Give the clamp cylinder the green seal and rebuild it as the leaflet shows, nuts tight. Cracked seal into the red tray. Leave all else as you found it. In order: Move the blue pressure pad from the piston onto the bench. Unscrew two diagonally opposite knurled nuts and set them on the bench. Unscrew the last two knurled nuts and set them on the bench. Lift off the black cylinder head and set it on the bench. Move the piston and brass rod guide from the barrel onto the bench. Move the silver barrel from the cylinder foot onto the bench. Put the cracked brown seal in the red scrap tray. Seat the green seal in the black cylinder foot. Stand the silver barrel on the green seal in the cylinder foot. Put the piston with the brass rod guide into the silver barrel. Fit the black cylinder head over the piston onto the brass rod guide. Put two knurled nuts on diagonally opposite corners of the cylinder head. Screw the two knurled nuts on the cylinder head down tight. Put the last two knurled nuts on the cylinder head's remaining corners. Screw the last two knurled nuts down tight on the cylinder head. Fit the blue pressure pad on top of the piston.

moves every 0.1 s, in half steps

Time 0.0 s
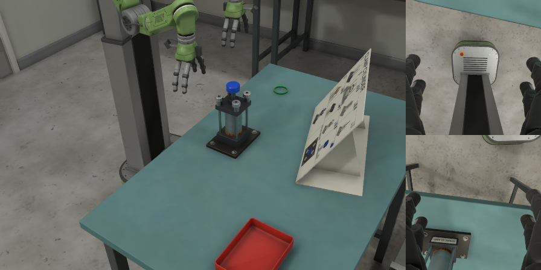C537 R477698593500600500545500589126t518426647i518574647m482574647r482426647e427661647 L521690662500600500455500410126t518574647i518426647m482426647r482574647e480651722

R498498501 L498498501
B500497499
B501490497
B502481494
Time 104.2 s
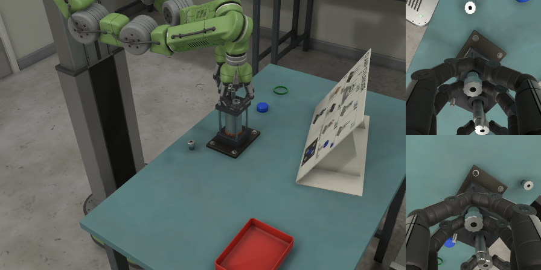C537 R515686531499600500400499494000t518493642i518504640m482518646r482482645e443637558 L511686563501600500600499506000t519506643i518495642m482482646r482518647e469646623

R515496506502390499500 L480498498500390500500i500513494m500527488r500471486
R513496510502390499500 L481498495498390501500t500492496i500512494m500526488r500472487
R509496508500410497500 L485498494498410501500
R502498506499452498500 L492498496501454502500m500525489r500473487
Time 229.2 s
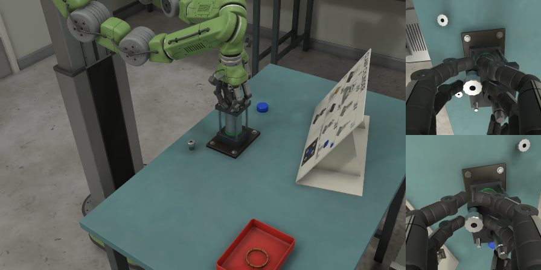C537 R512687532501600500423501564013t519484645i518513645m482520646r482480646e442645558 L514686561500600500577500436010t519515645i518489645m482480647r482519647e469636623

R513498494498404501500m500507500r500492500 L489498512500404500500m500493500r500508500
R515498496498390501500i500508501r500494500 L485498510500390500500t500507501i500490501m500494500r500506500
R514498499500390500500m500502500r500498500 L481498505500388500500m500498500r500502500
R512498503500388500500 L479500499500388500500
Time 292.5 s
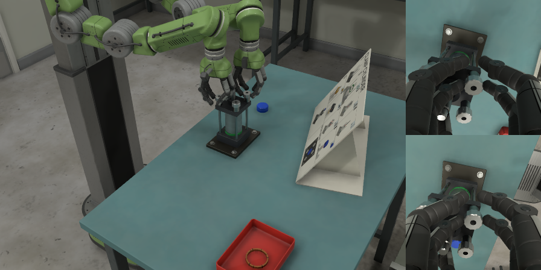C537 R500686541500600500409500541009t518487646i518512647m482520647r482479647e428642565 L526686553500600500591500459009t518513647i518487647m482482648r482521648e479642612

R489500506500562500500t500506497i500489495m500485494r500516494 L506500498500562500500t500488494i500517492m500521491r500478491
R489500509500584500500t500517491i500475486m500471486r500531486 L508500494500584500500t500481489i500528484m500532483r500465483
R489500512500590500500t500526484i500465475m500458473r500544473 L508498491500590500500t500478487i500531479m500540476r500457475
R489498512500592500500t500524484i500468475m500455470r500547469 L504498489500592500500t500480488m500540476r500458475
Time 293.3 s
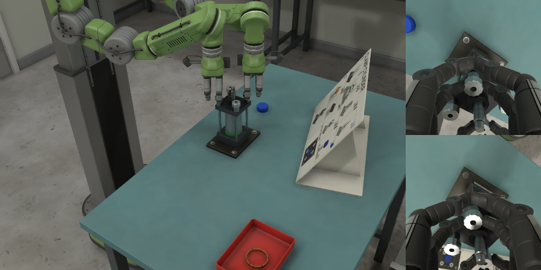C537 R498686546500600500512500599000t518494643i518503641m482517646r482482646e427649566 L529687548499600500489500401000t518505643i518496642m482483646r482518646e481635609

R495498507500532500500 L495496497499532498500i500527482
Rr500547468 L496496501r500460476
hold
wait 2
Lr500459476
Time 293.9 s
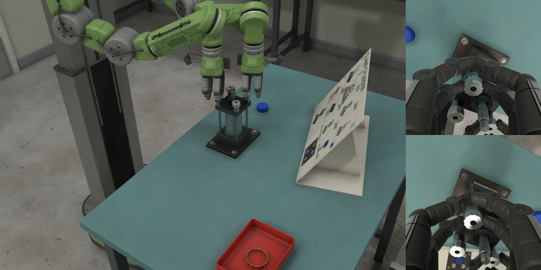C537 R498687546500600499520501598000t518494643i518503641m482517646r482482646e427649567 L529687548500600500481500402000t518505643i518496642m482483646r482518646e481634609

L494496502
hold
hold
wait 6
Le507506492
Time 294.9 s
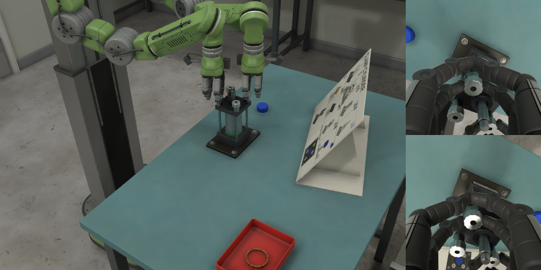C537 R498687546500600499519501598000t518494643i518503641m482517646r482482646e427649567 L529687548500600500481500402000t518505643i518496642m482483646r482518646e481635609

Le507512492
R495496507500526500500e504496499 L493496498500526500500
R496496511500562500500 L491496492500564500500
R498496514502584499500 L488496489500586500500
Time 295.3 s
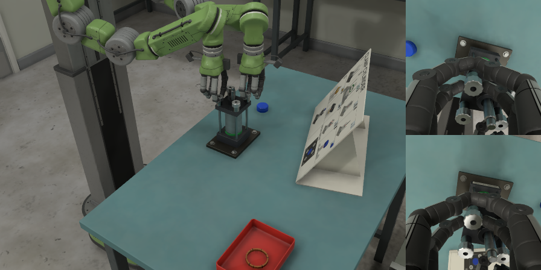C537 R498687547500600499547501588000t518494643i518503641m482517646r482482646e428649567 L528687547500600500453500411000t518505643i518496642m482483646r482518646e481635608

R501496514502590499500 L487494490500592500500m500540476
R500496510500564500500 L487494493500566500500
R496496508500528500500 L490494498500530500500
Lr500460476
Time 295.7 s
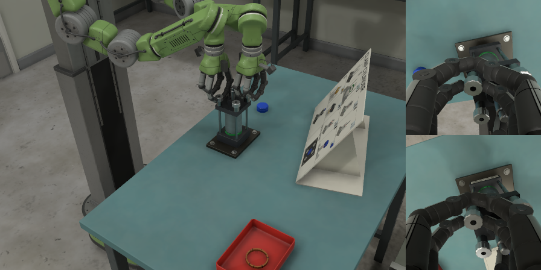C537 R499687548500600499576501564000t518494643i518503641m482517646r482482646e429651567 L527687545499600500424500436000t518505643i518496642m482483646r482518646e481632607

Lt500482489m500540476
R494496505
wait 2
R494496505500502500500i500468475m500454469 L494496502499502498500
R494496505500504500500t500518489i500475483m500461477r500540476 Lt500487492i500520487m500533482r500467482
Rt500501498i500496497m500482492r500519491 L493494501500502500500t500503500i500501499m500514494r500485494
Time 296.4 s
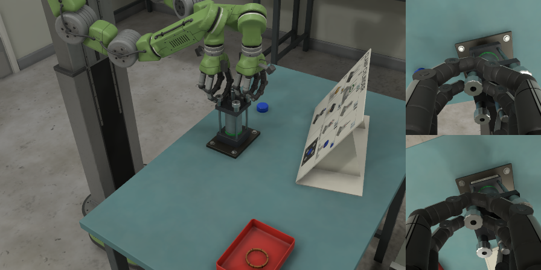C537 R499686548500600500577501563000t518493643i518503641m482517646r482482646e429651567 L527687545500600500423500436000t518505643i518496642m482483646r482518646e480633608

R493496503500492500500t500491503i500511504m500497499r500504499 L494494502500492500500t500509503i500490503m500503499r500496499
R489498499500450500500t500484503i500520505m500505500r500495500 L499496508500452500500t500516503i500481504m500495500r500505500
R487498493500408500500t500487503m500505500r500494500 L504496515500410500500m500495500r500507500
R488498489500388500500m500504500r500494500 L504496517500390500500t500508501r500507500
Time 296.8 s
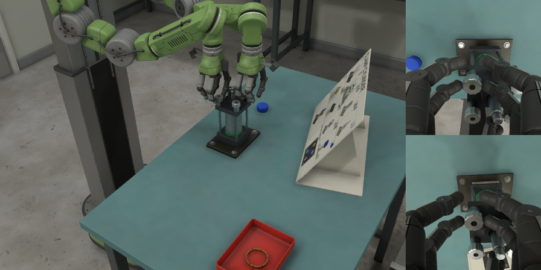C537 R498686548500600500553500585023t518479646i518519646m482522646r482478646e428650567 L528686547500600500447500415024t518521646i518481646m482477647r482521647e481634608

R493498485500386500500m500502500r500497500 L504498517500386500500m500499500r500503500
R499498483500388500500r500501500 L502502519500386500500r500499500
R502498483500390500500m500499500r500501500 L499500518500388500500r500499500
R506498485500390500500r500501500 L494500518500390500500r500499500
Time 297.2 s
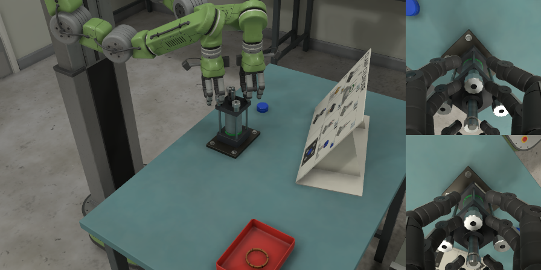C537 R498686544500600500473500596029t518477646i518523647m482524646r482476647e427646566 L528686550500600500528500404030t518523646i518477646m482476647r482524647e481638610

R506498488500388500500 L490498516500390500500
R507498489499388498500 L486498514500390500500
R508498491499398498500t500502500i500497500m500498500r500503500 L484498513501396502500t500498500i500502500m500503500r500497500
R506496495499438498500t500508500i500492500m500492500r500508500 L488498507501436502500t500492500i500508500m500509500r500492500
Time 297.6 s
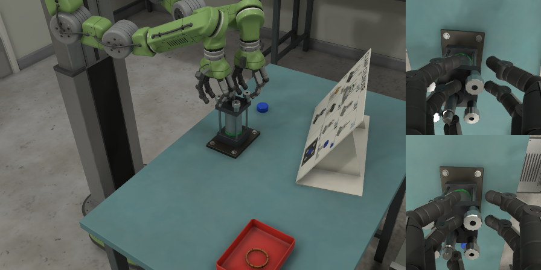C537 R500686541500600500412500547028t518478646i518522647m482523646r482477647e428642565 L526686553500600499588500453029t518522646i518477646m482477647r482523647e479643612

Rt500506500i500494500m500494500r500506500 Lt500493500i500506500m500507500r500497500
R498498501500500500500t500508497i500487495m500487495r500513495 L498500501500502500500t500493497i500512496m500512495r500486495
R495500504500510500500t500517491i500472485m500471485r500530484 L498500501500512500500t500484491i500527486m500528485r500469485
R492500506500540500500t500527483i500461472m500456470r500545470 L503498500500540500500t500473483i500539473m500542471r500454470
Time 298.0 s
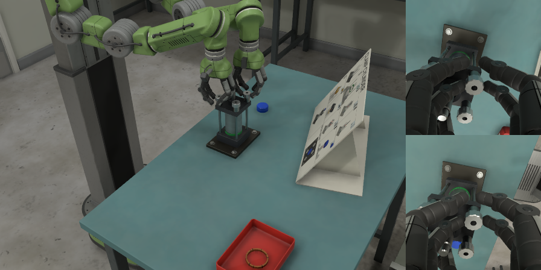C537 R500686541500600500409500541000t518491643i518505641m482518646r482481646e428641565 L526687553500600500591500459001t518510643i518493642m482484645r482520646e479643612

R489498509500572500500t500523484i500468475m500454467r500547466 L506496495500572500500t500477484i500532475m500544468r500452466
R486496511500588500500t500521486i500472480r500546468 L507496492500588500500t500480487i500527480r500453467
R487496513500586500500i500473480m500455468 L507494492500586500500i500526481
R492496509500554500500 L502494496499554498500r500454468
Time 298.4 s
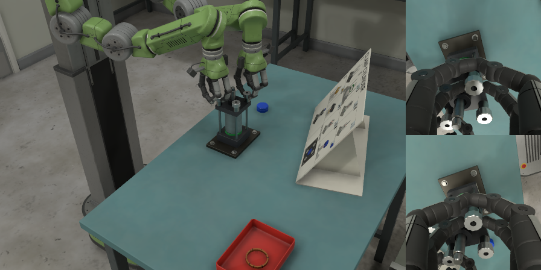C537 R498687543500600500440500580000t518493641i518502639m482517645r482482645e427645565 L528687552499600500560501420000t518507641i518498639m482484645r482519645e480640611

R495496504500520500500 L499494498499520498500
R497496503
hold
Rr500546468
hold
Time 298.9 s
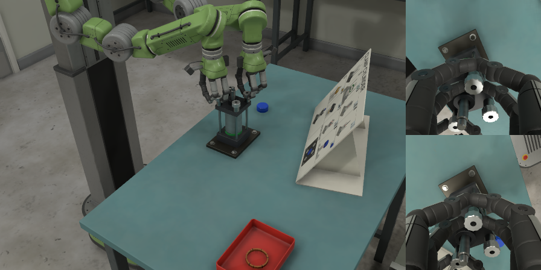C537 R498687543500600500454500589000t518493641i518502639m482517645r482482645e427645566 L528687551500600500547500412000t518507641i518498639m482484645r482518645e480639610

hold
R495496507500538500500 L500494497500538500500
R493496513500576500500 L502494490500576500500
R495496517500592500500 L502496490499592498500r500455469
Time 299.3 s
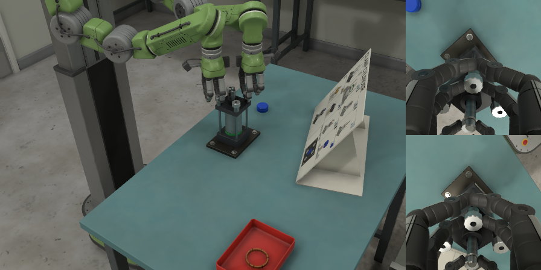C537 R498687544499600500479500598000t518493641i518502639m482517645r482482645e427647566 L528687550499600501522501402000t518507641i518498639m482484645r482517645e481638609

R497496515500586500500 L502494490499588498500
R498496510500554500500 L503494495499556498500
R499496506500522500500 L509494498m500543469r500459471
hold
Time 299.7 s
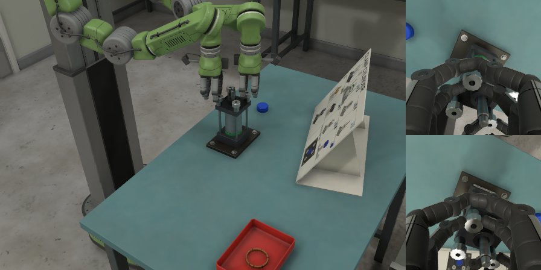C537 R496686546499600500520500598000t518493641i518502639m482517645r482483645e427649567 L526687548500600500481500402000t518507641i518498639m482484645r482514644e480636609

hold
hold
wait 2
R506496501500500497500t500520487i500474481m500456470r500544470 L514494502500502500500t500481488i500525482m500542470r500460472
R507496499500502497500t500511493i500484491m500467481r500534481 L516494500500504500500t500489495i500515492m500532482r500471484
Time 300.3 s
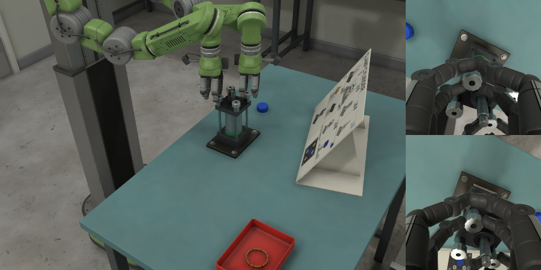C537 R497687546500600500521500598000t518493641i518502639m482517645r482483645e427649566 L527687548499600501480500402000t518507641i518498639m482484645r482514644e481635608

Rt500495502i500506503m500490496r500511496 L516494500499504498500t500506503i500494504m500509497r500493498
R507496499500492500500t500487505i500518507m500503501r500498501 L514494502499494498500t500513505i500482507m500496501r500506502
R508498494500452500500t500486505i500521507m500506501r500494501 L512496508499454498500t500514504i500480506m500493501r500509502
R506498488500410500500r500494501 L510498515499410498500t500510503i500485504m500494501r500509502
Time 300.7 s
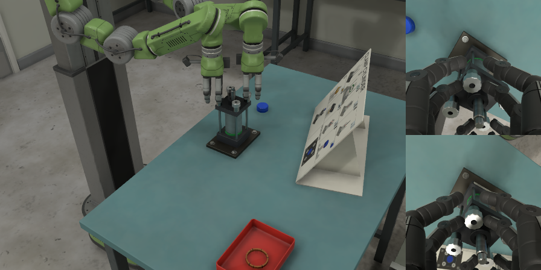C537 R498686545500600500498500600023t518479646i518519646m482522646r482479646e428648566 L529686549500600500502500400023t518521646i518481645m482478646r482521646e482635608

R502500486500390500500m500504501 L499502521500390500500r500507501
R498498488499396498500t500503500i500498500m500498500r500502500 L491498520500396500500t500498500i500502501m500502500r500498500
R496496495499436498500t500509500i500491500m500491500r500510500 L487496513500436500500t500492500i500509500m500509500r500490500
Rt500511500i500489500m500488500r500512500 Lt500489500i500510500m500512500r500488500
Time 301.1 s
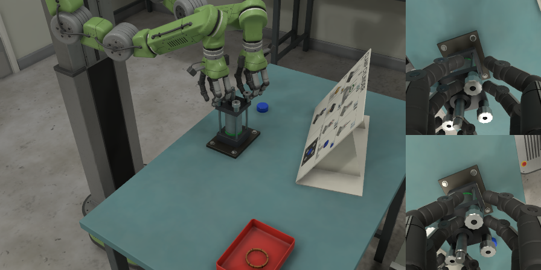C537 R499686543500600500443500582017t518484647i518517646m482520647r482480647e428645565 L528686551500600499558499418018t518517647i518483647m482480647r482520647e480640611

R497498500500500500500t500504498i500494498m500493498r500507498 L496498501503502500500t500495500i500505500m500507500r500495500
R498500501500508500500t501512493i500481490m500478489r500523488 L500502500501510502500t500498500m500503499
R497500503500522500500t501521486i500468479m500463477r500539476 L500502497500522500500t500494497i500510496m500514494r500485494
R495498507500536500500t500526483i500464473m500454467r500546467 L500500497500534500500t500485492i500523488m500527487r500472487
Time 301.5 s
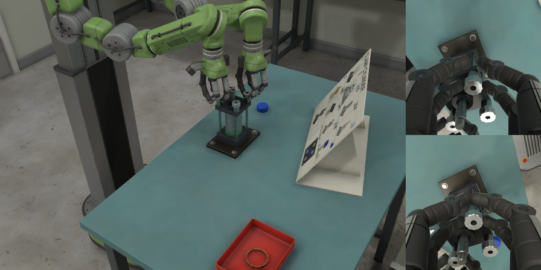C537 R498687543500600500452500588000t519493642i518503640m482518646r482482646e427645565 L528686551500600500548500412002t518510645i518492644m482482647r482519647e481639610

R493496508500546500500t500523485i500469477m500453467r500547467 L499498496500546500500t500477487i500533479m500539477r500460477
R495496507499548498500 L499498496500548500500t500479487i500529479m500543473r500457473
R497496505499532498500m500454467r500547467 L497498497500532500500t500479487i500529479m500543472r500456472
Lm500544472
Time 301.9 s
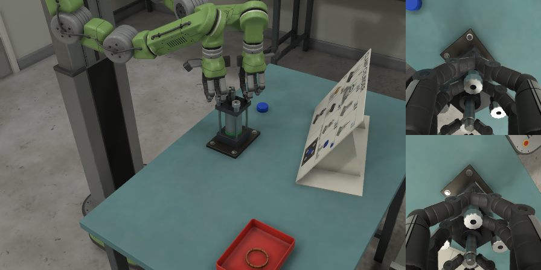C537 R498687544500600499476501597000t519493642i518502640m482517645r482482646e427647566 L528687550499600500524500403000t518506643i518497642m482483646r482518646e481637610

Lm500543473
hold
Lm500543472
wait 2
R493496503500522500500 L503496500500522497500r500456472
R492496506500540500500 L503496497500538497500
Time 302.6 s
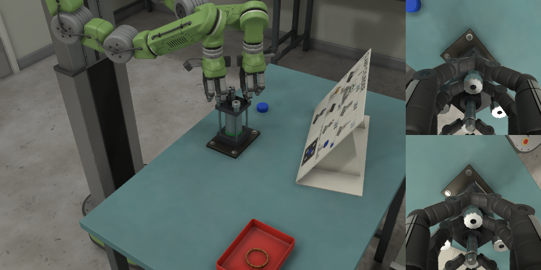C537 R498686545500600500482500598000t519493642i518502640m482517645r482483646e427647566 L528687550499600500518500402000t518506643i518497642m482483646r482517646e481637609

R493496503500530500500 L503496497499530498500
R491496502500512500500
hold
Lm500543473r500457473
Li500528480
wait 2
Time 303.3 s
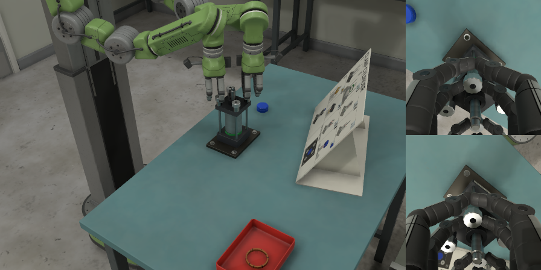C537 R499686545500600500494500600000t519493642i518502640m482516645r482482646e428648566 L528687549498600500506500400000t518506643i518497642m482483646r482517646e481637609

R490498503500524500500 L504496499500524497500t500483490i500525484m500539477r500461477
R489498506500542500500 L505496496500542497500t500496497i500508495m500523489r500478489
R491496505500532500500 L504496499499532496500t500513502i500487503m500501498r500500498
Lt500518504i500478505m500493501r500508501
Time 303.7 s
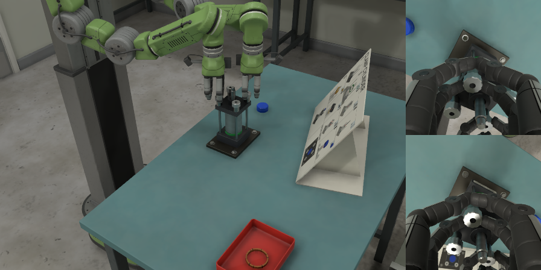C537 R499686546500600499511501599000t519493642i518502640m482516645r482482646e428649566 L528687548498600501488500401000t518508643i518496642m482482646r482517646e481636609

L506494501m500492501r500509501
R487498503500504500500 Lm500492501r500508501
Rm500456469e493478498 L493494503500500500500m500497500r500503500
R484496503m500457469 Lt500501500
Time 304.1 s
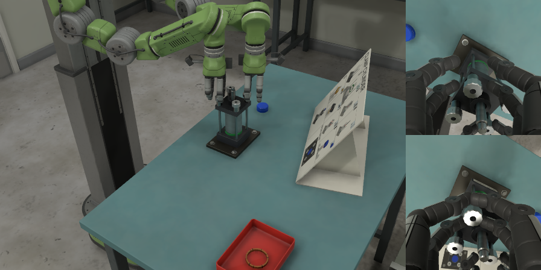C537 R500687546500600499514501599000t519493642i518502640m482515644r482484645e427648567 L530687548499600500486500401033t518525647i518475647m482474647r482527647e481635609

Lm500501500r500499500
Lr500499500
Lr500499500
Re499480498 L491494502
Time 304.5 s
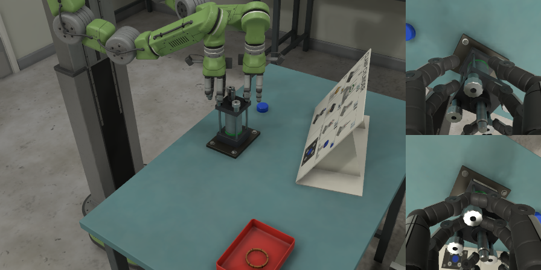C537 R500687546500600499515501599000t519493642i518502640m482515644r482484645e428648567 L530687548499600500486500401034t518525647i518475647m482474647r482526647e481635609

L488494502
hold
hold
L491496502
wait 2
R484496503501502502500t500522486i500472479m500458471r500544469 L491496502499502498500
